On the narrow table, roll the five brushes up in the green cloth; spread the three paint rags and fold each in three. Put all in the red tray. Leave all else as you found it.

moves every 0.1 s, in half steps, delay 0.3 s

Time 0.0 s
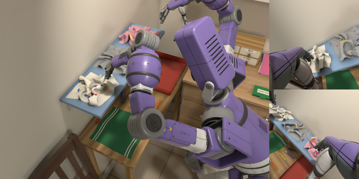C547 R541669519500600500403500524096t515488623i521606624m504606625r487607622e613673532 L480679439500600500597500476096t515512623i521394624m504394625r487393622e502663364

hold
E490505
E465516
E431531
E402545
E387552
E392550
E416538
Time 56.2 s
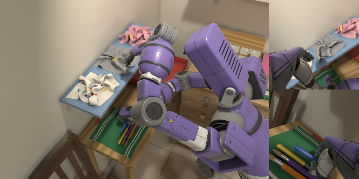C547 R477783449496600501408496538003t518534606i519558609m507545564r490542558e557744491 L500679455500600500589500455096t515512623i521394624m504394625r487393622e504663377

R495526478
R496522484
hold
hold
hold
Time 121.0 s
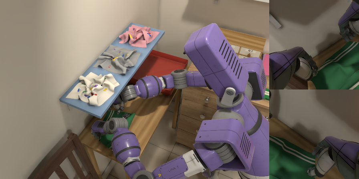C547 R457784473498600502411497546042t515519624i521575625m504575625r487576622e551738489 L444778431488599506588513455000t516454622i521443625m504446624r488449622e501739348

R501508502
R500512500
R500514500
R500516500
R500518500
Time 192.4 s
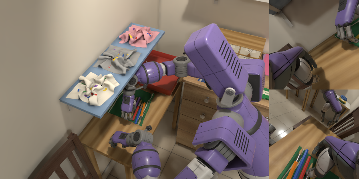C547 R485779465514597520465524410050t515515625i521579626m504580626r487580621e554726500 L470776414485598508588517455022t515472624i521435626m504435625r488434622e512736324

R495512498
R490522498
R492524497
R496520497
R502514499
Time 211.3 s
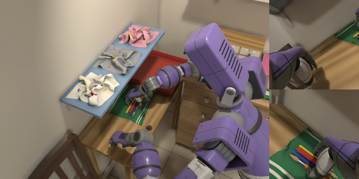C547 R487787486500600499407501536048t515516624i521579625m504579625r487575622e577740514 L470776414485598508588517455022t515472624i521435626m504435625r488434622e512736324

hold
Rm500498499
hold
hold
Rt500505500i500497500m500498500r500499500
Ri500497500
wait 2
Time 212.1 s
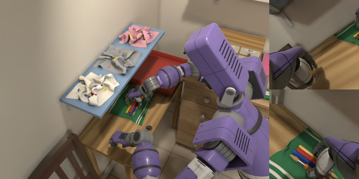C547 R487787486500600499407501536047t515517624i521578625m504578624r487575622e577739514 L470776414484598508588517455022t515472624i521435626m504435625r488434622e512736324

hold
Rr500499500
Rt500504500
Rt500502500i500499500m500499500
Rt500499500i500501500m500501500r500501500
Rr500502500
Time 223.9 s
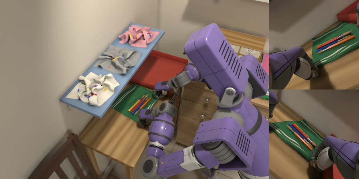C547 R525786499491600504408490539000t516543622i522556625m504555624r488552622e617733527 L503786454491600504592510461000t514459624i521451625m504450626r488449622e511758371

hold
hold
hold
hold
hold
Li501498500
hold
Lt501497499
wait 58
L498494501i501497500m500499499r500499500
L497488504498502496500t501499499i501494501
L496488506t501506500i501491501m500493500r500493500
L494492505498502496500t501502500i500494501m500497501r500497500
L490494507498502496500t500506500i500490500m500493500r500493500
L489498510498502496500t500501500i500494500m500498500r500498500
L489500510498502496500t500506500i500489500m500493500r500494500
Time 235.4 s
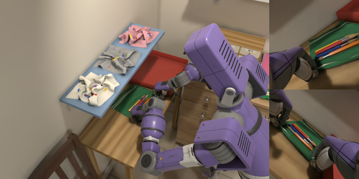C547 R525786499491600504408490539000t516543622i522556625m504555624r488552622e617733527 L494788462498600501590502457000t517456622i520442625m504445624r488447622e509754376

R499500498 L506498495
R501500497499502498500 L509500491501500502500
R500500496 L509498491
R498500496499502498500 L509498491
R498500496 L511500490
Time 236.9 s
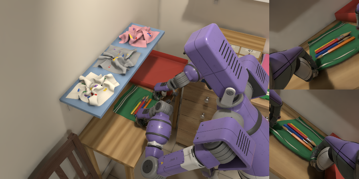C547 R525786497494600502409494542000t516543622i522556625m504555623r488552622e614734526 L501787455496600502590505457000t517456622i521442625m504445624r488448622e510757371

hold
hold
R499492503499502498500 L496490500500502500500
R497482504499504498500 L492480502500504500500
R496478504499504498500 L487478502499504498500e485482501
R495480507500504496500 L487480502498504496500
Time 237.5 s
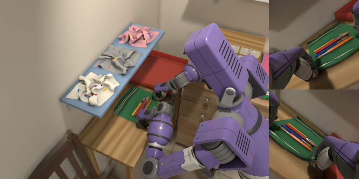C547 R524786496495600502410494542000t516543622i522556625m504555623r488552622e613734526 L503786453496600502590505457000t517456622i521442625m504445624r488448622e511757370

R489482510 L484482504
R487486509498500496500 L483486506498500496500
R483488511498500496500 L481488507498500496500
R482488513498500496500 L480490505498500496500
R482490513498500496500 L480490505498500496500
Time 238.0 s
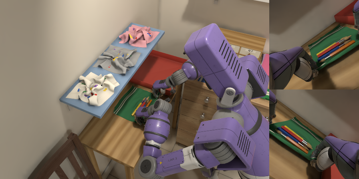C547 R523781498498600502411497545000t516543622i522556625m504555623r488552622e611733527 L500781454497600501589503454000t517456622i521442625m504445624r488448622e508754370

R481492512497500495500 L479492508497500495500
R480498514497502495500 L476496510497500495500
R479502515497500495500 L476502510497500495500
R477504516496500493500 L475504508497500495500
R476506514498500492500 L473506509496500493500t500485494
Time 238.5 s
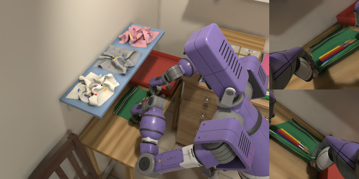C547 R519779500501600499411501545000t516543622i522556625m504555623r488552622e606732527 L495778456501600500589499454000t517456622i521442625m504446624r488448622e506751373

R477506516499500494500 L472506512496500493500
R477506516496500493500 L471506510496498493500
R477506516496502493500 L473508509496498493500i499514495m500504499
R479508515496502493500e473494496 L476508510496500493500
R480510514496500493500 L478510509496500493500r500501500
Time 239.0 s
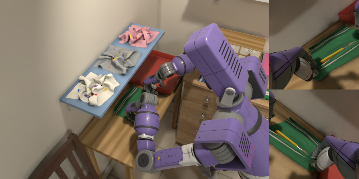C547 R512779504508600496411509545000t516543622i522556625m504555623r488552622e600733526 L488779459508600496588491454000t518456622i522441625m504446624r488448622e505749376

R479510513498500492500 L477510507495500494500t500484493
R479510513497500490500 L477510507495500494500
R480510514495500491500 L475508508496500493500
R482510513495500491500 L478510509495500489500i498515495m500504498
R484512513495500487500 L481512507492500488500
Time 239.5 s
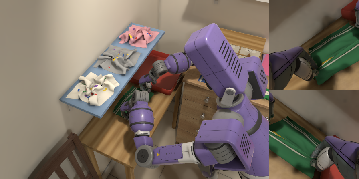C547 R506781507515599492412517545000t516543622i522556625m504555623r488552622e592732524 L483781462515599492587483455000t518456622i522442625m504447624r488448622e504747381

R486512512495500485500 L482510505492498488500r500501500
R485510510494500487500 L482510505494498487500
R486512512494500487500 L482512505494500487500
R488510511495502487500 L485510505494500487500
R494506505498502492500 L490506503
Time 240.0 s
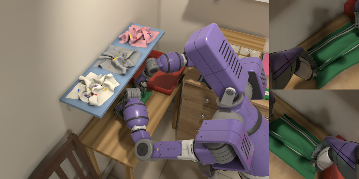C547 R501784510526596487415529543000t516543622i522556625m504555623r488552622e584732521 L478784465525596487585472456000t518457622i521442626m504447624r488449622e504744388

R500504504 L495502498497500499500
L498502496
hold
hold
R501504502 L497504499e497496495
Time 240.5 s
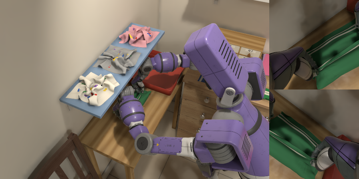C547 R499785511533593483417537542000t516543622i522556625m504555623r488552622e578732518 L475785466533593483582463457000t518457623i521442626m504447624r488449622e504741393

R500506500502500504500 L498506501502500504500
R500508500 L500508500i499515494
R500506500502500504500 L502508499502500504500
R501506497 L502504499
R504504496 L504504500
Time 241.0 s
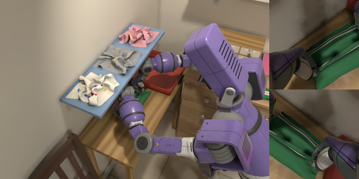C547 R499786511532593483417536543000t516543622i522556625m504555623r488552622e578732518 L475786466532593484583464457000t518457623i521442626m504447624r488449622e504741392

R506502495 L508504498
R507502496 L510502497
R505502497
hold
hold
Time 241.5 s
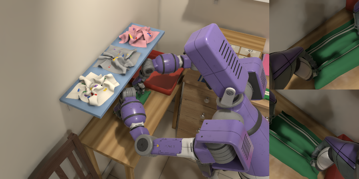C547 R499787510531594484416535543000t516543622i522556625m504555623r488552622e580733519 L476787466531594484583466457000t518457623i522442626m504447624r488449622e504742391

hold
R498500501503500505500 L500502500503500505500
R496498502505500511500t501507497i499493497m501500500r500502500 L498500501505500511500t499489495i498511496m501501499r500498500
R496498502506500513500t500496501i499501499m500505501r500507500 L496498500506500513500t498502500i499502499m500495501r500492500
R496498502506500513500t499491503i499504501m500505502r500508500 L496498502506500513500t497507501i499500499m500494501
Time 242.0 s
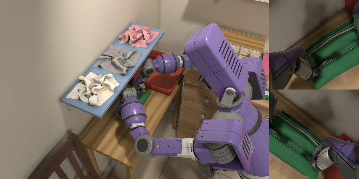C547 R500787509531594484416535543000t516543622i522556625m504555623r488552622e580734519 L477787466531594484583466457000t518457623i522442626m504447624r488449622e504743391

R496496502505500511500t499485503i500509501m500509502r500509500 L496496502505498511500t497514502i500493499m500489501r500491500
R496496502505500511500t500491502i500505501m500504501r500504500 L496494502505500511500t498510502i500496500m500496501r500496500
R496496502505500511500t500491500i500507500m500507500r500507500 L495494503505500511500t500509501i500493501m500494501r500493500
R496494500505500511500t500499500i500501500m500501500r500502500 L495494503505500511500t500503500i500497500m500498500r500496500
R493486504505500511500t500496500i500505500m500504500r500505500 L496488504505500511500t500505500i500494500m500494500r500493500
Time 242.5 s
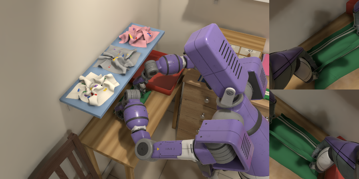C547 R498787510519598490413522545015t515532624i521562626m504562626r488562622e584734520 L476786466520598490587478456013t515466624i521439625m504438625r488440622e504745387

R492480506505500511500t500498500i500502500m500501500r500502500e508490507 L494482505505500511500t500501500i500499500m500499500r500498500
R492476506506500513500t500496500i500504500m500504500r500504500 L490478507506500513500t500504500i500496500m500496500r500496500
R489478505506500513500t500499500i500501500m500501500r500501500 L487480506506500513500t500502500i500498500m500498500r500498500
R485490510504500507500t500497500i500502500m500503500r500502500 L483490511504500507500t500503500i500497500m500497500r500497500
R479500515502500504500t500498500r500502500 L477498516502500504500m500498500
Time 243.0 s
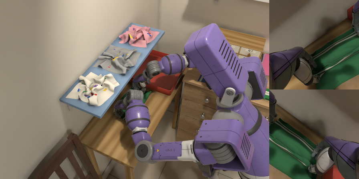C547 R496783512509599495412510546026t515527625i521567626m504567625r487568622e587734522 L473783468509599496588490455025t515473624i521433625m504433626r488433622e504745385

R474504515502500504500t500498500i500502500m500502500 L474502520502500504500t500502500i500498500m500498500r500498500
R474504515502500504500t500498500r500502500 L474504520502500504500t500502500i500498500m500498500r500498500
R473502518502500504500i500502500m500501500 L472504521502500504500
R471504519502500504500t500498500m500502500r500502500 L471504523502500504500t500502500i500499500m500498500r500499500
R471506519502500504500 L470506524502500504500m500499500r500499500
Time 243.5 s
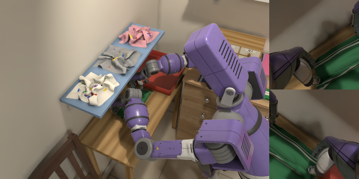C547 R491782515503600498411503546032t515524624i521570626m504570626r487571622e586734521 L468782472503600498589496454032t515476624i521429625m504429626r488429622e504744387

R473506518502500504500 L471506523502500504500
R483504511 L482504513e498488514
hold
hold
R499500498
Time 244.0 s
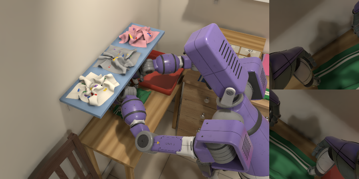C547 R483783520500600500411500546036t514522624i521572626m504572626r487573622e580734519 L460783478500600500589499454036t514478624i521428625m504428626r488427622e505741395

hold
R500502500 L499502503
R502508504500502500500 L500508504500502500500
R503516505500504500500 L500514504500504500500
R504518504500504500500 L500518504500504500500
R504516503500504500500 L500518504500504500500
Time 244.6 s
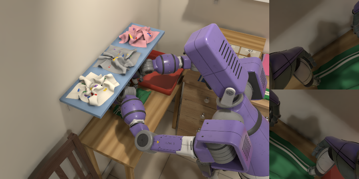C547 R483783520500600500411500546036t514521624i521572626m504572626r487573622e580734518 L459783478500600500589500454036t514478624i521428625m504428626r488427622e505740395

R501514502 L501514502
R500512500 L500510500
R500508500 L500508500
R500506500t501502500i500498500m500497500r500497500 L500508500t501498500i500502500m500503500r500503500
R502504499t501506499i500496499m500498499r500493500 L502506499t501493499i500503499m500502499r500506500
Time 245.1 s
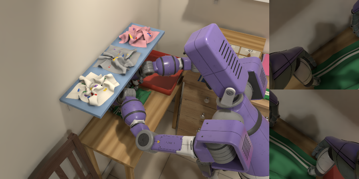C547 R484787521500600500413500549036t514521624i521572626m504572626r487573622e580736518 L459787479500600500587500451036t514478624i521428625m504428626r488427622e506741396

R504504498t501503500i500497500m500498500r500498500e504494504 L505506497t502485497i500507499m500504499r500506500
R504504500t501503500i500498500m500499500r500495500 L505506497t502478494i500511497m500506498r500504500
R504502498t501510498i500495499m500497499 L503506496t502481494i500510497m500506498r500503500
R505504497t501519495i500489497m500494498r500495500 L505504497t501488496i500508498m500505499r500503500
R505502497t500502500i500496500m500496500r500497500 L505502497i500505500m500504500r500503500
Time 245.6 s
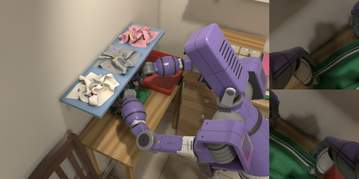C547 R484788521500600500413500548030t515524624i521569625m504570625r487568622e581736518 L460788479500600500587500451026t515472623i521432625m504430625r488432622e506742396

R505500497t499497502m500497501 L504500498t500497500m500503500r500503500
R504500498t499495503i500500502m500497501r500496500 L503502496t500495499i499505499m500504500r500504500
R504502500t500500501i500497500m500496500 L504502496t501494499i499506499m500504500r500504500
R506502499t500502501i500495500m500495500r500495500 L505502497t501493498i500507498m500504500r500503500
R505502497t500503500i500496500m500496500 L505502497i500508498m500503500r500503500
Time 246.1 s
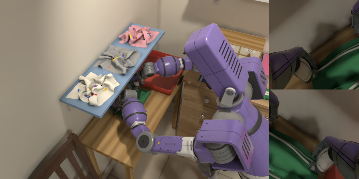C547 R485788520500600500413500548015t515533623i521562625m504565625r487563622e582736519 L461789479500600500587500451000t517455619i521442623m504438623r488437622e506743394

R505502497i500496500m500496500r500495500 L505504497t501492497i500509497m500503500r500503500
R505504497t499503500i500495500m500495500r500494500 L505504497i499510497
R504502498i500495500m500495500r500494500 L505504497t501491497m500502500r500502500
Rt499502501i500494500m500495500r500494500 Li499511496m500502499r500502500
Rt500503500i500494499m500495500r500494500 Lt501490496m500503499r500502500
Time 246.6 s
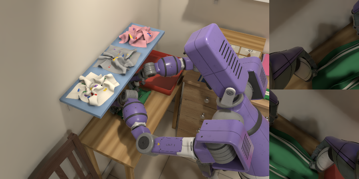C547 R487788520500600500413500548006t516537624i521557625m504558625r487557622e583736519 L462788478500600500587500451000t517454620i521441624m504444623r488442622e506743393

Rt500504500i500493498m500495500 Li500512496
R500504500t500506500m500495500
Rt500505500i499496499m500499500 Lr500501500
Rt501512496i498491497m500496498 Li499512496
Rt502521491i498485494m501493496 Lt501489495
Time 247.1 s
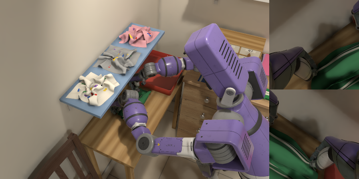C547 R487788519500600500413500549000t515539625i522552626m504551626r487547622e583736519 L463788478500600500587500451000t516453620i521441624m504445623r488445622e506744393

Rt503526488i498482492m501491495 Lm501502499
Ri498483493 Li499512496
R500504500t503525489
hold
Lm500503499r500501500
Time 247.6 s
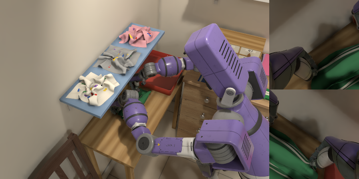C547 R487788519500600500413500549000t515541625i522550626m505550626r487547622e583736519 L463788478500600500587500451000t517454621i521442625m504446623r488446622e506744393

hold
Li499513495
Lt501488495
hold
R500502500 L502502499
R500496500 L501498497
R500492500 L499494498
R500488500 L500488500
R500486500501500502500 L502486499501500502500
R502486499502500504500 L505486497502500504500
